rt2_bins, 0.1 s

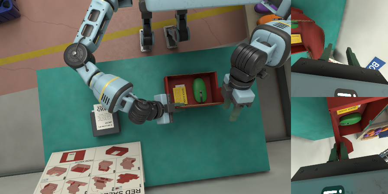R 605 -50 965, 2 82 -57, -100 1 -1, 8. L 642 81 1127, 69 -7 -72, 72 1 69, 46. Base. Camera 603 -208 1869, -6 2 -100, 13 99 1

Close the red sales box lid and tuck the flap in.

0 128 128 128 128 128 128 244 126 128 129 130 114 128 149 128 128 128
